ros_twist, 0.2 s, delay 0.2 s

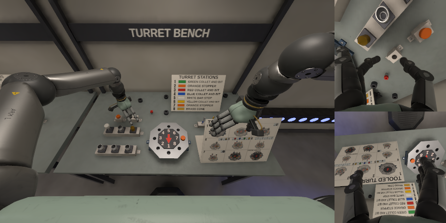R 372 -264 355, 0 0 -100, 0 100 0, 126, tips 0 -75 145, 23 74 147, 0 74 147, -23 74 147. L 625 276 135, -1 -1 -100, 76 65 -1, 45, tips 0 32 145, 23 -95 135, 0 -31 146, -23 -95 135. Base. Head 0 50. Camera 132 -1 753, 64 0 -77, 0 -100 0

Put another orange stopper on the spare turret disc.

right_twist: {linear: {x: 0.000, y: 0.000, z: 0.000}, angular: {x: 0.00, y: 0.00, z: 0.00}}
right_gripper: {position: 0.126}
right_thumb: {thumb_x: 0.000, thumb_y: 0.000, thumb_z: 0.000}
right_index: {index_x: 0.000, index_y: 0.000, index_z: 0.000}
right_middle: {middle_x: 0.000, middle_y: 0.000, middle_z: 0.000}
right_ring: {ring_x: 0.000, ring_y: 0.000, ring_z: 0.000}
left_twist: {linear: {x: 0.080, y: 0.198, z: -0.068}, angular: {x: 0.02, y: -0.02, z: 0.54}}
left_gripper: {position: 0.045}
left_thumb: {thumb_x: 0.000, thumb_y: 0.000, thumb_z: 0.000}
left_index: {index_x: 0.000, index_y: 0.000, index_z: 0.000}
left_middle: {middle_x: 0.000, middle_y: 0.000, middle_z: 0.000}
left_ring: {ring_x: 0.000, ring_y: 0.000, ring_z: 0.000}
cmd_vel: {linear: {x: 0.000, y: 0.000}, angular: {z: 0.00}}
head: {pan: 0.00, tilt: 0.00}
